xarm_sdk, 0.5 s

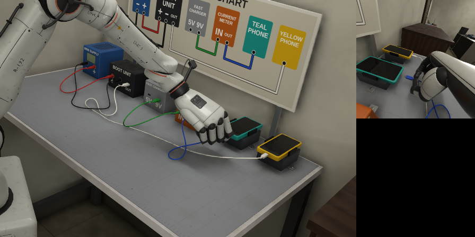R 756 69 45, 42 2 -91, 34 -93 14, 0, tips 24 57 154, 26 77 157, 10 64 91, -14 61 81, -31 59 74. Base. Camera 60 -885 674, 45 78 -44, 89 -43 14
arm.set_servo_cartesian([756.1, 68.6, 45.4, 171.5, -23.3, 23.4])
arm.set_gripper_position(0)
arm.move_thumb(24.2, 57.0, 154.5)
arm.move_index(26.5, 76.7, 156.9)
arm.move_middle(9.5, 63.8, 90.6)
arm.move_ring(-14.5, 60.8, 81.0)
arm.move_little(-31.0, 58.5, 73.6)
base.move(0.0, 0.0, 0.0)

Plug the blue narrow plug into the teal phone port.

arm.set_servo_cartesian([767.1, 73.2, 45.3, 172.0, -23.5, 22.9])
arm.move_thumb(24.6, 60.9, 152.4)
arm.move_index(26.5, 72.7, 154.9)
arm.move_middle(9.5, 63.8, 90.8)
arm.move_ring(-14.6, 61.0, 81.0)
arm.move_little(-30.3, 58.5, 73.6)
base.move(0.1, -0.1, 0.0)
